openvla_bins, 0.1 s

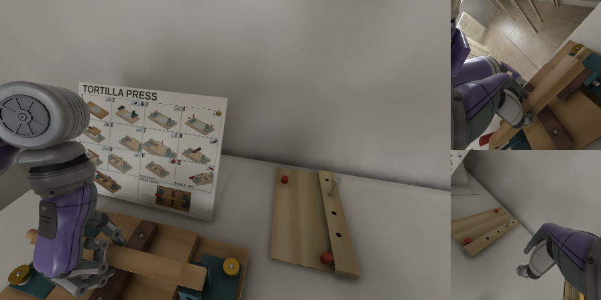R 376 109 294, 0 81 59, 0 -59 81, 17, tips 15 24 125, 15 69 126, 6 43 74, -10 40 66. L -178 163 316, 33 62 72, 27 -79 55, 23, tips 16 -27 124, 24 -66 125, 6 -65 125, -10 -43 55. Base. Camera 445, 0 -81 -59

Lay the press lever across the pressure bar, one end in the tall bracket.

128 128 128 128 128 128 46 128 128 128 128 128 128 128 128 128 128 128 128 128 128 129 116 127 129 22 128 128 128 128 128 128 128 128 128 128 128 128 128 128 128
